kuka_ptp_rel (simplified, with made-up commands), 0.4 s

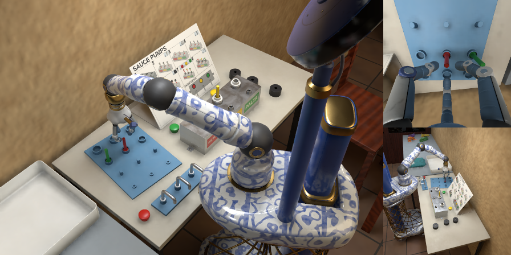R joints -10 54 -44 86 42 57 -68, 568 -164 912, 0 0 -100, 93 38 1, 37, tips 0 -27 147, 23 13 146, -23 13 146. Torso joints 580. Base. Camera 90 937 2153, 13 -68 -72, -99 -17 -1

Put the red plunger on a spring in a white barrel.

PTP_REL {A1 0.64, A2 1.39, A3 1.28, A4 0.41, A5 0.85, A6 -1.95, A7 -0.61}
GRIP(28.5)
SET_thumb({thumb_x 0.0, thumb_y 5.3, thumb_z 0.4})
SET_index({index_x -4.1, index_y -2.1, index_z 0.1})
SET_middle({middle_x 4.6, middle_y -2.7, middle_z 0.2})
